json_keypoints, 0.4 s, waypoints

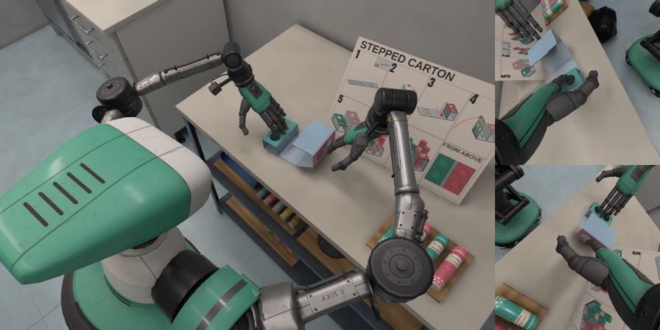R 585 -200 121, 0 -40 -92, 3 92 -40, 61, tips 90 72 72, 27 143 96, 5 153 102, -18 145 98, -38 123 85. L 570 171 59, -2 28 -96, -11 95 28, 62, tips 90 -72 73, 26 -143 96, 4 -154 101, -17 -145 98, -39 -125 83. Base. Camera 59 -368 878, 37 44 -82, 65 -75 -10
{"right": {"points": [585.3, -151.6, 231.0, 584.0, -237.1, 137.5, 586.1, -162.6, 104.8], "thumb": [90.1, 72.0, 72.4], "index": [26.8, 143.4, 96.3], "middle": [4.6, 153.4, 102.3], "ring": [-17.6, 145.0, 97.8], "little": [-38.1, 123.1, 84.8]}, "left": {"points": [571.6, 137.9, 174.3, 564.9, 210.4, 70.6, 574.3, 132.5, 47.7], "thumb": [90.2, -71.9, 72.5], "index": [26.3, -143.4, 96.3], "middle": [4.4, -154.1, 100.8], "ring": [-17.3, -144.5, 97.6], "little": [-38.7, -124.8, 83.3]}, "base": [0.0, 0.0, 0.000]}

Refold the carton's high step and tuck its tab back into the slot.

{"right": {"points": [586.2, -118.1, 229.9, 584.3, -205.6, 138.4, 586.1, -132.0, 104.0], "thumb": [90.5, 71.8, 72.4], "index": [26.8, 143.8, 96.0], "middle": [4.3, 152.9, 102.5], "ring": [-17.6, 145.0, 98.3], "little": [-38.5, 123.4, 84.1]}, "left": {"points": [573.4, 134.2, 163.1, 565.7, 204.6, 60.6, 573.1, 141.5, 38.7], "thumb": [90.2, -72.0, 72.5], "index": [26.4, -143.3, 96.4], "middle": [5.0, -141.5, 113.4], "ring": [-17.6, -144.9, 97.4], "little": [-38.7, -124.9, 83.4]}}
